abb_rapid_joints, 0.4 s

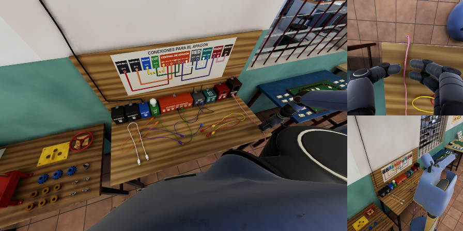R joints 72 101 -114 93 -48 1 -5, 303 -891 45, 0 1 -100, 7 100 1, 18, tips 0 -21 159, 15 19 160, -15 20 160. Torso joints 878. Base. Head -20 54. Camera 120 -37 884, 55 -19 -81, -34 -94 -1
MoveAbsJ [72.4,101.1,-114.4,92.8,-47.9,1.4,-4.7], vmax, fine, tool0;
g_MoveTo 17.9;
Set_thumb [0.0,-20.9,158.7];
Set_index [15.2,19.3,159.8];
Set_middle [-15.2,19.8,160.3];
Set_torso [878.4];
Set_base [0.0,0.0,0.0];
Set_head [-20.0,54.1];

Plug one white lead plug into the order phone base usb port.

MoveAbsJ [71.5,99.7,-115.9,91.7,-45.6,1.9,-3.7], vmax, fine, tool0;
g_MoveTo 17.7;
Set_thumb [0.0,-21.3,158.9];
Set_index [15.2,19.8,159.9];
Set_middle [-15.2,19.7,160.2];
